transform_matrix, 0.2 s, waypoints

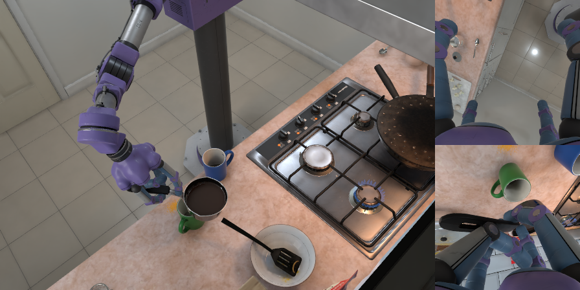R 594 -724 211, 32 21 -92, 64 67 38, 0, tips 0 33 116, 10 -5 173, 0 38 187, -10 -5 173. L 344 357 421, 28 -10 -95, -44 -90 -3, 195, tips 0 110 179, 110 0 179, 0 -110 179, -110 0 179. Camera 1105 -929 1061, -48 39 -79, 70 71 -8
right matrix: -0.699 0.639 0.322 0.594 0.711 0.670 0.214 -0.724 -0.079 0.379 -0.922 0.211; gripper: 0.000; thumb: 0.000 0.033 0.116; index: 0.010 -0.005 0.173; middle: 0.000 0.038 0.187; ring: -0.010 -0.005 0.173
left matrix: 0.852 -0.440 0.284 0.344 -0.428 -0.898 -0.104 0.357 0.301 -0.033 -0.953 0.421; gripper: 0.195; thumb: 0.000 0.110 0.179; index: 0.110 0.000 0.179; middle: 0.000 -0.110 0.179; ring: -0.110 0.000 0.179

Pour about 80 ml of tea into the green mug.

right matrix: -0.735 0.603 0.311 0.562 0.674 0.702 0.230 -0.758 -0.079 0.379 -0.922 0.211; thumb: 0.000 0.031 0.120; index: 0.000 0.000 0.166; middle: 0.000 0.036 0.186; ring: -0.002 0.001 0.168
left matrix: 0.853 -0.439 0.283 0.344 -0.428 -0.898 -0.102 0.358 0.299 -0.034 -0.954 0.420
